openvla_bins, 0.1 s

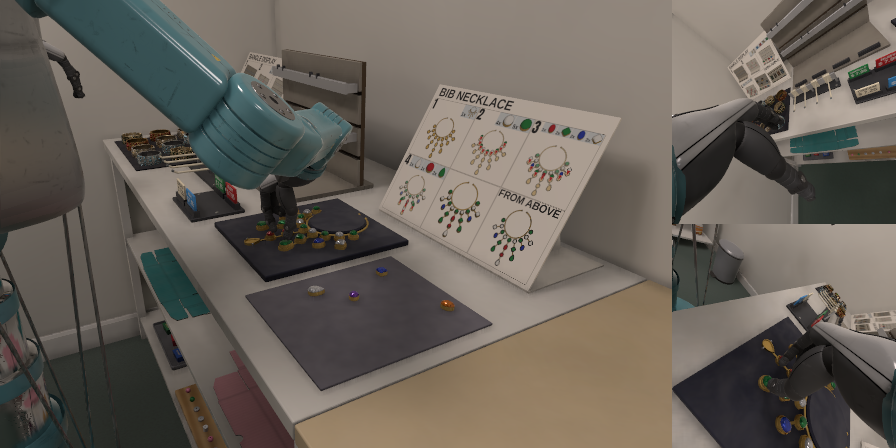R -101 9 944, 0 92 39, -68 -29 68, 14, tips 15 27 124, 15 68 125, 7 43 73. L -602 -273 1109, 0 92 39, -51 33 -80, 96, tips 15 12 123, 21 -106 124, 4 -106 125. Base. Camera 418, 0 -92 -39

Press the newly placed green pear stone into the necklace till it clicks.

128 129 130 128 128 128 38 128 128 128 128 128 128 128 128 128 128 128 128 128 128 128 255 128 128 128 128 128 128 128 128 128 128 128 128
